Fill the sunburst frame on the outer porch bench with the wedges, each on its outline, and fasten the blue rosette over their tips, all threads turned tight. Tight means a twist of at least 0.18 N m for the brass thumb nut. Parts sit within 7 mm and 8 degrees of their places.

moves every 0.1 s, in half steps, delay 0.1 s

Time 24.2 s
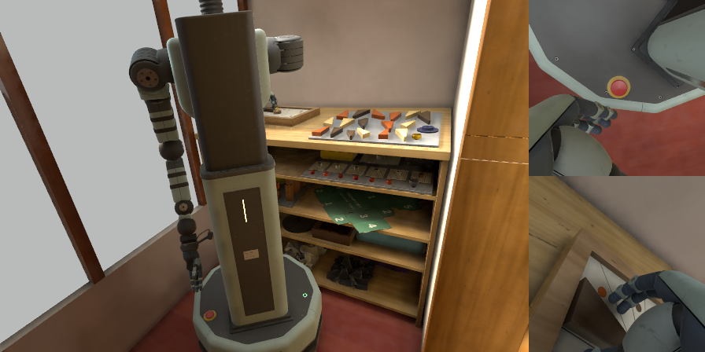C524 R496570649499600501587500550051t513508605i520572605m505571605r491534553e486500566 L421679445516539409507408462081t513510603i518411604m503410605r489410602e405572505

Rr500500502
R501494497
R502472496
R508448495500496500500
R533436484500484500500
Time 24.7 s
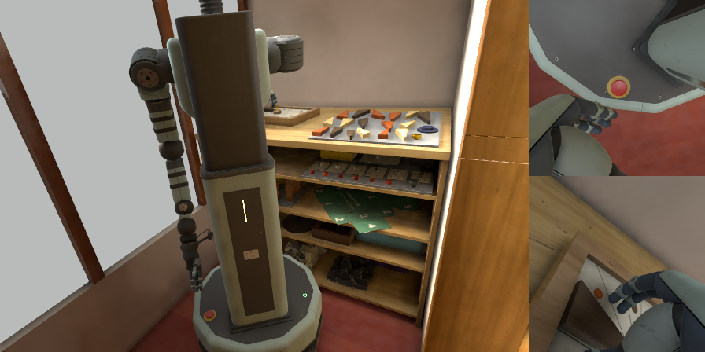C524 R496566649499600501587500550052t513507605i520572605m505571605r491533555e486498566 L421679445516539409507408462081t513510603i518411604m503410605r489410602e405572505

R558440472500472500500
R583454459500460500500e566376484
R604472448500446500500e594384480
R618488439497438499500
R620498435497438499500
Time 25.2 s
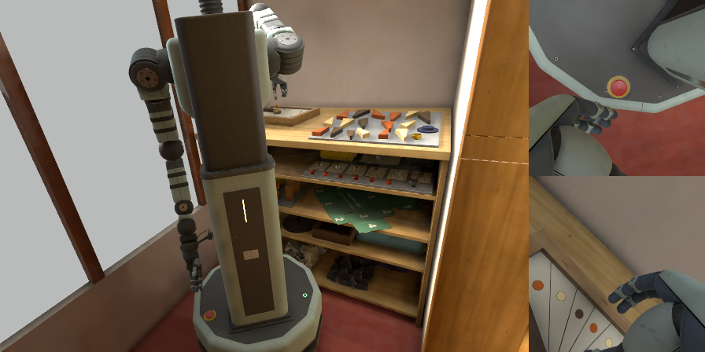C524 R516555640499600501564499577052t513507605i520572605m505572605r491534555e498469562 L421679445516539409507408462081t513510603i518411604m503410605r489410602e405573505

R618500436498438501500
R618500436500438500500
R621500437500438500500
R619500438499438498500
R619500438499436498500
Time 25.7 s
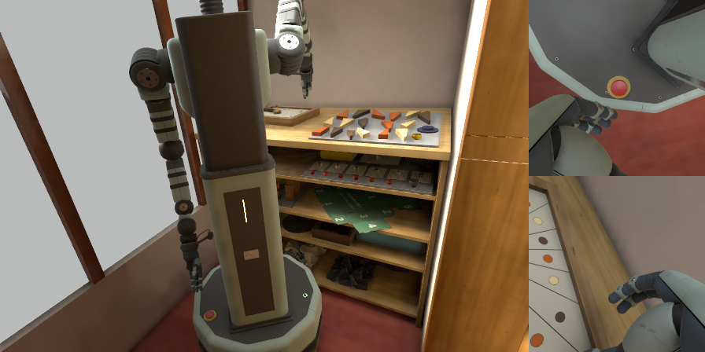C524 R547555624499600501513499599052t513507605i520572605m505572605r491534555e529456555 L421679445516539409507408462081t513510603i518411604m503410605r489410602e405573505

R618500439499436498500m501500500
R616500440498436501500
R614498441498436501500
R614498441500436500500
R612500441500438500500
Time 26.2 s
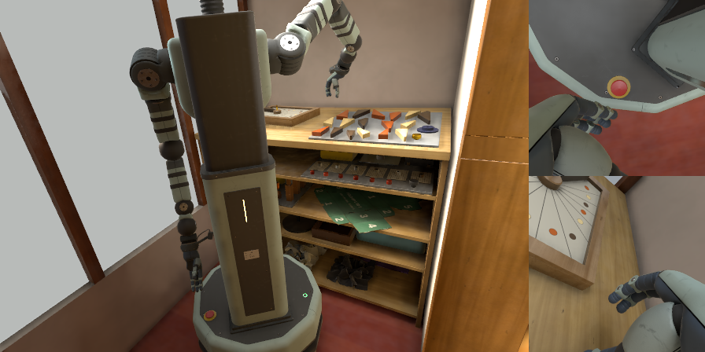C524 R579555609499600500456500590052t513507605i520572605m506571605r491534555e559464545 L421679445516539409507408462081t513510603i518411604m503410605r489410602e405573505

R598506445500446500500
R581516456499456498500
R567522464499464498500e553600464
R550530471500474500500
R529538479500484500500
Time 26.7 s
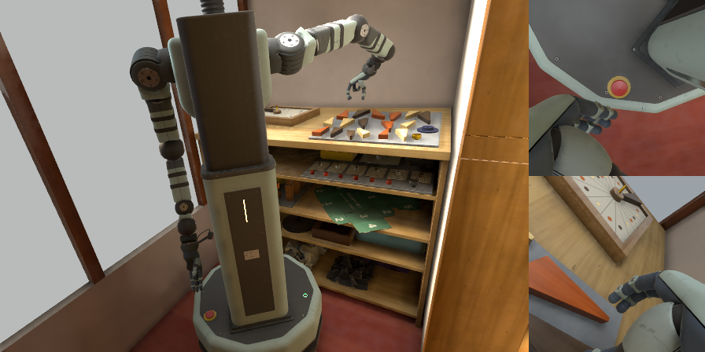C524 R600559598500600500424500565052t513507605i520572605m506571605r491534555e580489535 L421679445516539409507408462081t513510603i518411604m503410605r489410602e405572505

R511534488
R501516497
hold
hold
R498496497
hold
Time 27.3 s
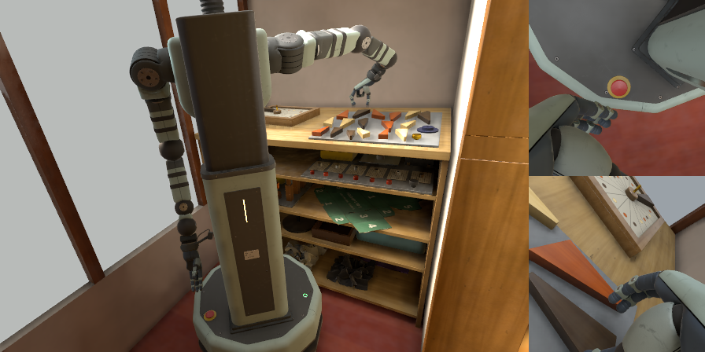C524 R605565596500600500420500560052t513507605i520572605m506571605r491534555e582498533 L421679445516539409507408462081t513510603i518411604m503410605r489410602e405572505

hold
R493496497
hold
hold
hold
R497522499t500501500i500499500m500498500
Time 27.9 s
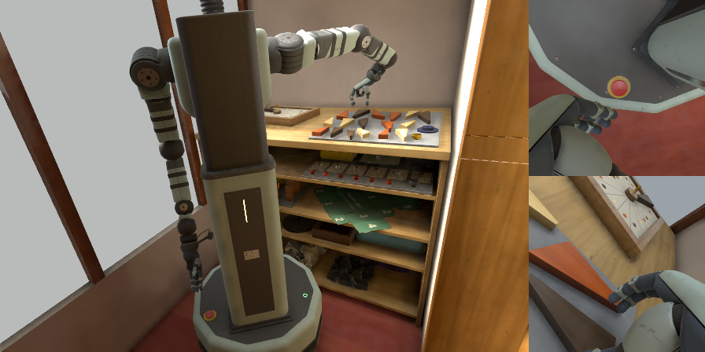C524 R604565596500600500420500560052t513507605i520572605m506571605r491534555e582497533 L421679445516539409507408462081t513510603i518411604m503410605r489410602e405572505

R497544502t500504500i500495500m500495500
R497550499
R499540498502500499500t500504500i500495500m500495500
R500520496t500504500i500495500m500495500
Rt500504500i500495500m500495500
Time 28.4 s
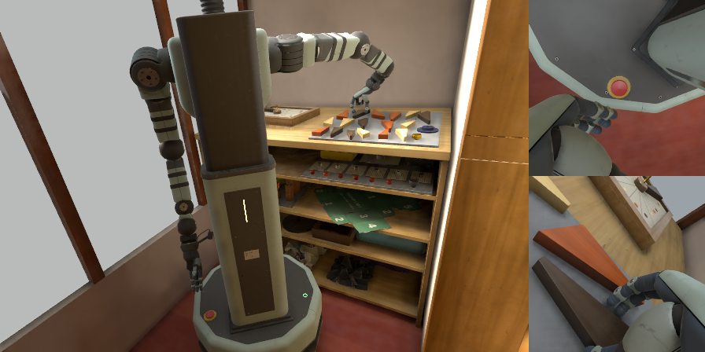C524 R604575596500600500420500560043t513511605i520567606m506566605r491534555e581503534 L421679445516539409507408462081t513510603i518411604m503410605r489410602e405572505

R496496498t500504500i500494500m500495500
Rt500504500i500494500m500495500
Rt500499500i500494500m500501500
Ri500494500
Rt500503500i499498500m500498500
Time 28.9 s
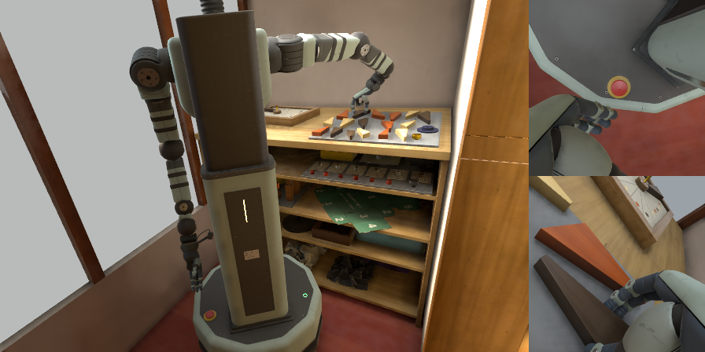C524 R604575596500600500420500560035t513513605i520560606m506562605r491534555e582503534 L421679445516539409507408462081t513510603i518411604m503410605r489410602e405572505

Rt500510499i499498499m499495499r500500499
Rt501515498i499497499m499493499r500500497
R498492497i499495498
R496470498t501514497i499493498m500493498
R493448500t501513498r500500498
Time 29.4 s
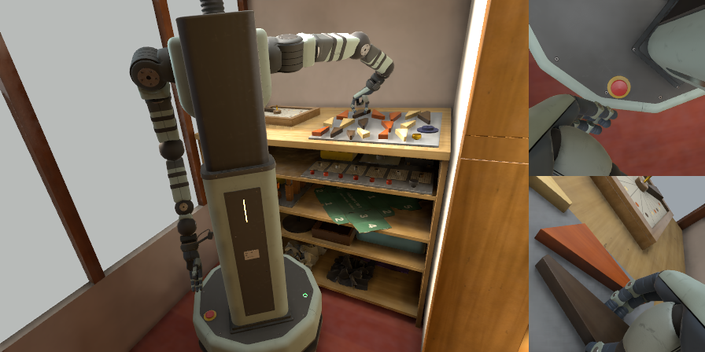C524 R604575596500600500420500560033t513514605i520559605m505561605r491534553e582503534 L421679445516539409507408462081t513510603i518411604m503410605r489410602e405572505

R482440502500508500500r500500498
R471442502500516500500r500500498
R465442501500520500500r500500498
R458450501500526500500
R440460503500540500500t500513498r500501498e441394530
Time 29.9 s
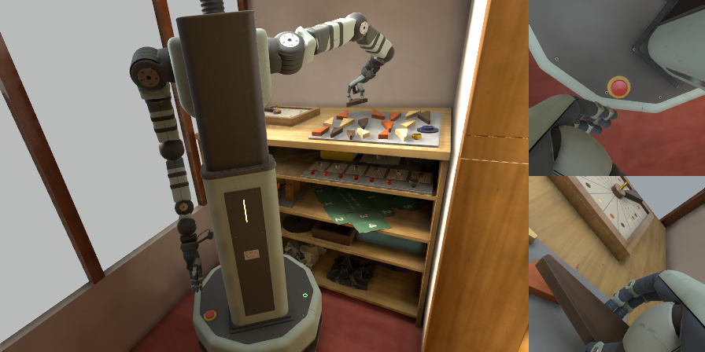C524 R598560597500600500427500568033t513514605i520559605m505561605r491534550e579488535 L421679445516539409507408462081t513510603i518411604m503410605r489410602e405572505

R424468503500554500500e418386536
R413478505500564500500
R404490506500568500500r500501499
R400498507500568500500
R398500508500568500500
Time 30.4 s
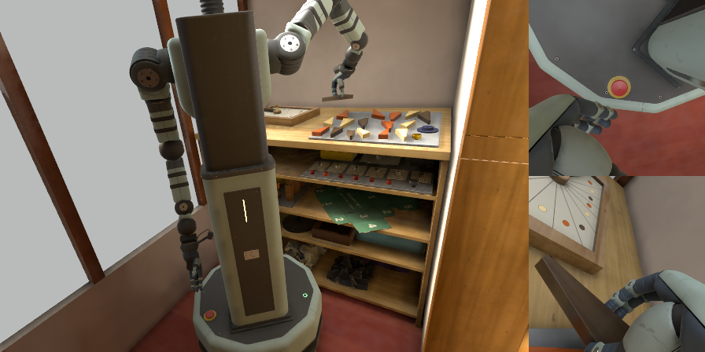C524 R577555599499600500472500596033t512514605i520559605m505561605r491535548e558460543 L421679445516539409507408462081t513510603i518411604m503410605r489410602e405572505

R398498508500568500500
R398496508502568499500r500501499
R397496509502568499500
R395498510500568500500
R396498512500570500500
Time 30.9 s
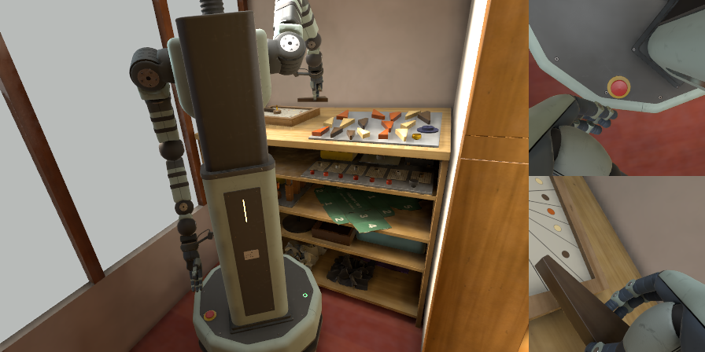C524 R551555602500600500533500594033t512514605i520559605m505561605r491536547e527448548 L421679445516539409507408462081t513510603i518411604m503410605r489410602e405572505

R398500511500570500500
R402510510503570501500e391528501
R408522509503566501500e440532510
R435534506503548501500e480534525
R466542503500528500500e493536530
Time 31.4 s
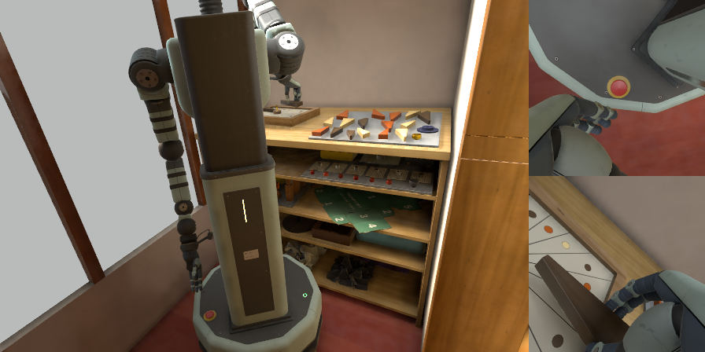C524 R525558604500600500581500559033t512514605i520558605m505561605r491536547e495453549 L421679445516539409507408462081t513510603i518411604m503410605r489410602e405572505

R488532500
hold
hold
R501498497
hold
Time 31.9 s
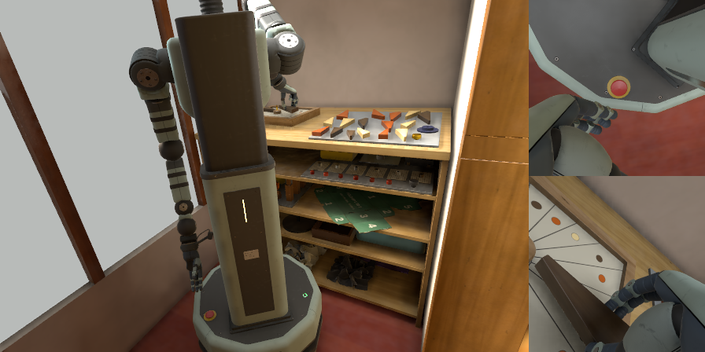C524 R522564605500600500585500552033t512514605i520558605m505561605r491536547e494458553 L421679445516539409507408462081t513510603i518411604m503410605r489410602e405572505

R504504502
R507508503497496499500
R504514502495496496500
R499514503492498495500
R496510505495500496500
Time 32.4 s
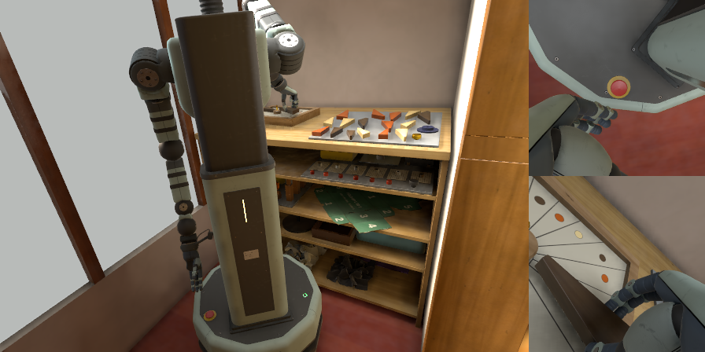C524 R523566606502600497584500554033t512514605i520558605m505561605r491536547e494460555 L421679445516539409507408462081t513510603i518411604m503410605r489410602e405572505

R495504508
R496502505
R498502504
R500504500504500502500
R502508499505500504500
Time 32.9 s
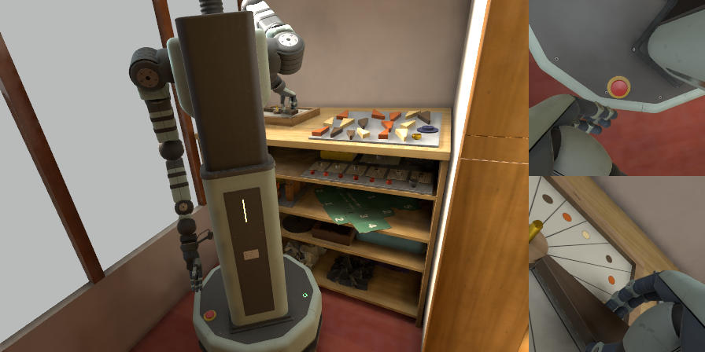C524 R522567607503600496584500554033t512514605i520558605m505561605r491536547e493463556 L421679445516539409507408462081t513510603i518411604m503410605r489410602e405572505

R501512497505500504500
R501512494505500504500
R500508496504500502500
R501502497
hold
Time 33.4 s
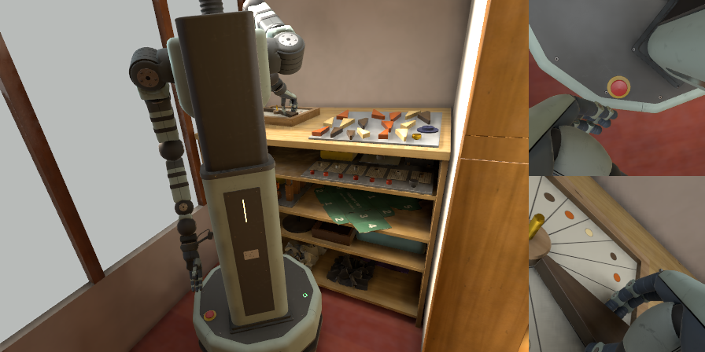C524 R522570607500600500584500554033t512514605i520558605m505561605r491536547e494463557 L421679445516539409507408462081t513510603i518411604m503410605r489410602e405572505

hold
hold
hold
R504500500
R504502500
hold
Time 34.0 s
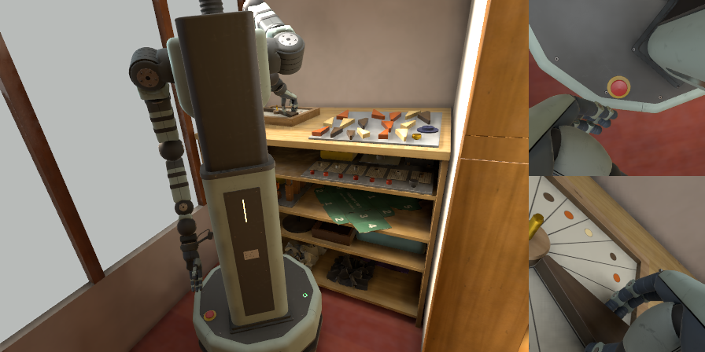C524 R522570607500600500584500554033t512514605i520558605m505561605r491536547e494464557 L421679445516539409507408462081t513510603i518411604m503410605r489410602e405572505

hold
Rt500511498i500495499m500494498
Rt500505500i500498500m500498500
R501498497t500499500i500501500m500501500
hold
Ri500501500m500501500
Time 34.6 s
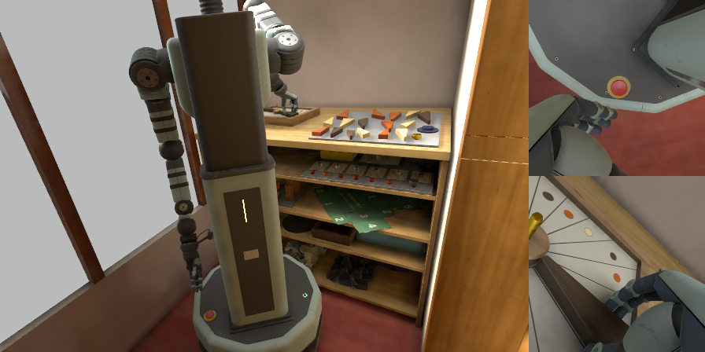C524 R522571607500600500584500554034t513514605i520559605m505561605r491536547e494464558 L421679445516539409507408462081t513510603i518411604m503410605r489410602e405572505

Rt500499500i500501500m500501500
Rt500498500i500502500m500502500
Rt500494500i500507500m500506500r500499502
Rt500496500i500507500m500505500r500499504
Rt500499500r500499504
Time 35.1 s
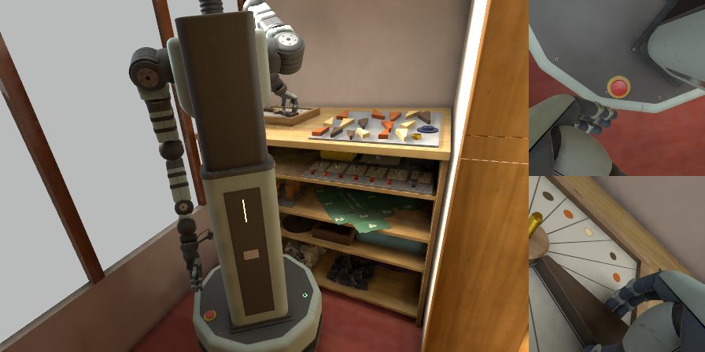C524 R522571607500600500584500554040t513510605i520562605m505565605r491536547e494464558 L421679445516539409507408462081t513510603i518411604m503410605r489410602e405572505

R502496499i500503500r500499505
R501476497t500502500r500499504
R504450495500496500500r500499504
R518434479500478500500
R537430457500456500500
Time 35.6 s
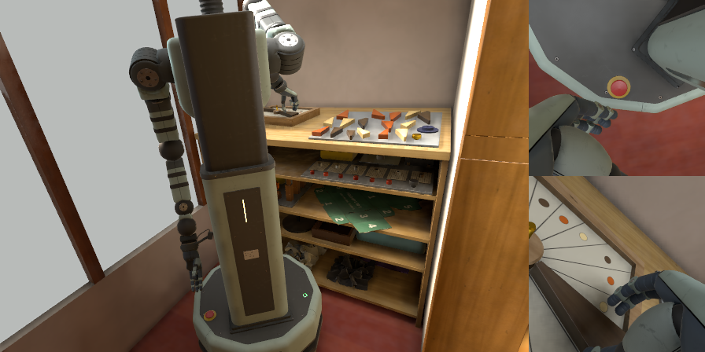C524 R523566607500600500584500555046t513510605i520568605m505568605r491534554e494460555 L421679445516539409507408462081t513510603i518411604m503410605r489410602e405572505

R552448441500438500500
R558472435500432500500
R557492433498432501500
R552498433498434501500e632472465
R550500430500436500500e623486462
